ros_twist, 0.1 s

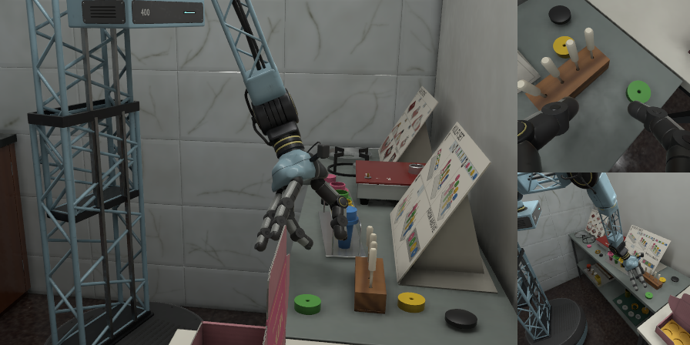R 756 -285 113, 53 -33 -78, -50 -87 2, 60, tips 0 -43 176, 30 124 157, 0 40 178, -30 124 157. Camera 1111 -1269 527, -43 86 -27, 89 45 0

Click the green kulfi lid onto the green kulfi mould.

twist: {linear: {x: 0.020, y: -0.202, z: -0.086}, angular: {x: 0.02, y: 0.01, z: -0.10}}
gripper: {position: 0.060}
thumb: {thumb_x: 0.000, thumb_y: 0.000, thumb_z: 0.000}
index: {index_x: 0.000, index_y: 0.000, index_z: 0.000}
middle: {middle_x: 0.000, middle_y: 0.000, middle_z: 0.000}
ring: {ring_x: 0.000, ring_y: 0.000, ring_z: 0.000}
